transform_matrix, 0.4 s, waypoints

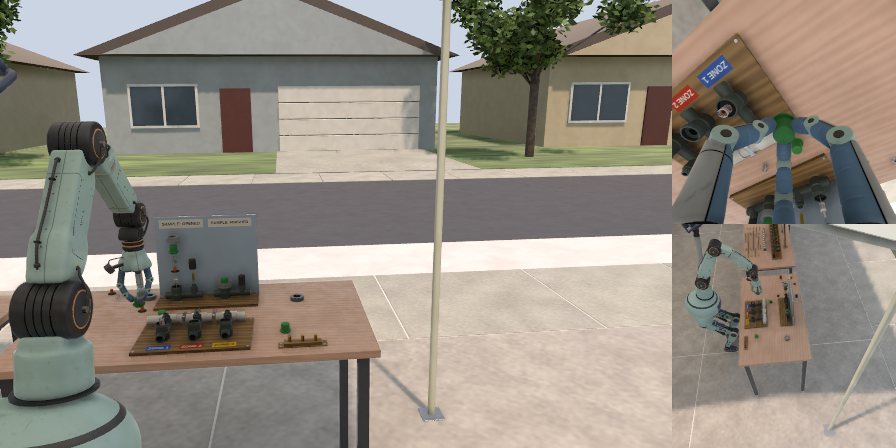R 431 -6 123, 0 0 -100, 86 50 1, 21, tips 0 -19 147, 16 9 147, -17 10 147. Base. Camera -1051 -535 685, 97 -4 -23, -4 -100 -1
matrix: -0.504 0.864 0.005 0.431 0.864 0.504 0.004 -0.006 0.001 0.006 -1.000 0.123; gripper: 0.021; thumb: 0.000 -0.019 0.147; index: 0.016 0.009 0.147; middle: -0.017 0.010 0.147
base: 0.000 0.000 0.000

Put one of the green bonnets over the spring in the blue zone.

matrix: -0.503 0.864 -0.001 0.386 0.864 0.503 0.001 -0.078 0.002 0.000 -1.000 0.125; gripper: 0.007; thumb: 0.000 -0.013 0.145; index: 0.008 0.005 0.144; middle: -0.009 0.005 0.144
